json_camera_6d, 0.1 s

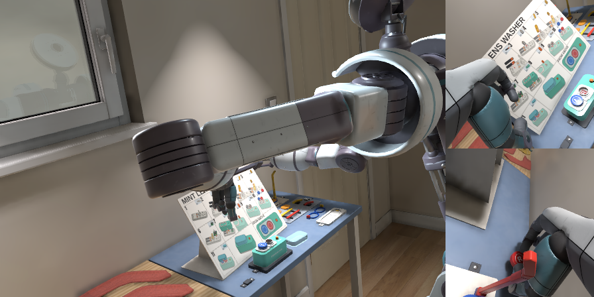R 86 252 1859, 5 95 30, -82 21 -54, 11, tips 24 35 133, 26 79 136, 9 54 83. L 14 214 1291, 14 96 24, 35 18 -92, 20, tips 24 -30 133, 25 -86 135, 9 -54 93. Base. Camera 740, -14 -96 -24
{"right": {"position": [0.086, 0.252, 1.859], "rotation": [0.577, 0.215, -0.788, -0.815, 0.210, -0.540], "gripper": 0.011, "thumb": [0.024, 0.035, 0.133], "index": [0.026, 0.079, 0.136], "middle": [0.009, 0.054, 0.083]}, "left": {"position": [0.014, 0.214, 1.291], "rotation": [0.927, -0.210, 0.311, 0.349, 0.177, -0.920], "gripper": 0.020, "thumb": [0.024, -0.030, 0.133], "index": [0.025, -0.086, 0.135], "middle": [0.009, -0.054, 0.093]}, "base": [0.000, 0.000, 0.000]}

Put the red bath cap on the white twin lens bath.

{"right": {"position": [0.081, 0.212, 1.849], "rotation": [0.584, 0.212, -0.784, -0.811, 0.210, -0.546], "gripper": 0.000, "thumb": [0.024, 0.038, 0.132], "index": [0.027, 0.075, 0.134], "middle": [0.009, 0.054, 0.080]}, "left": {"position": [0.014, 0.214, 1.291], "rotation": [0.927, -0.210, 0.312, 0.349, 0.177, -0.920], "gripper": 0.020, "thumb": [0.024, -0.030, 0.133], "index": [0.025, -0.086, 0.136], "middle": [0.009, -0.054, 0.092]}, "base": [0.000, 0.000, 0.000]}
